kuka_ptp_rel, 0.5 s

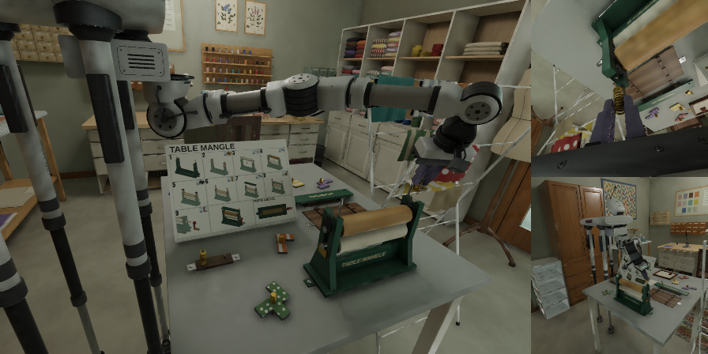R joints 23 104 109 36 88 104 61, 818 -360 261, 17 39 -91, -91 42 1, 14. Torso joints 685. Base. Camera 211 -760 500, 36 85 -39, 93 -37 6

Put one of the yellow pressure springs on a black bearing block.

PTP_REL {A1 -0.60, A2 -1.96, A3 0.39, A4 1.61, A5 0.48, A6 -1.97, A7 -1.67}
GRIP(0.0)
